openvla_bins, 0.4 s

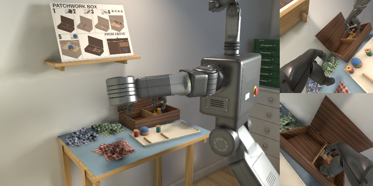R 121 81 1568, -10 93 36, -72 -31 62, 42, tips 15 18 124, 23 75 125, 6 75 126, -10 40 66, -21 39 59. L -68 98 1312, -5 82 57, 18 56 -81, 73, tips 15 -2 125, 24 -90 126, 6 -91 125, -10 -40 66, -21 -39 60. Base. Camera 604, -2 -97 -26

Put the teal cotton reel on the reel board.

124 143 87 129 113 125 112 128 128 128 128 128 128 128 128 128 128 128 128 128 128 128 128 128 128 128 128 128 195 128 128 128 128 128 128 128 128 128 128 128 128 128 128 128 128 128 128
